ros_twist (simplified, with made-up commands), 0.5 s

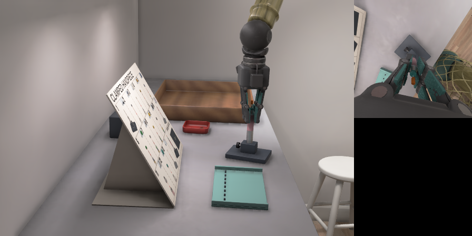R 588 -314 130, 0 0 -100, -99 13 0, 15. Camera 1080 918 497, -21 -94 -28, -98 21 2

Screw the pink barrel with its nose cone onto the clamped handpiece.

twist: {linear: {x: -0.002, y: 0.000, z: -0.002}, angular: {x: 0.01, y: 0.01, z: -0.01}}
gripper: {position: 0.036}
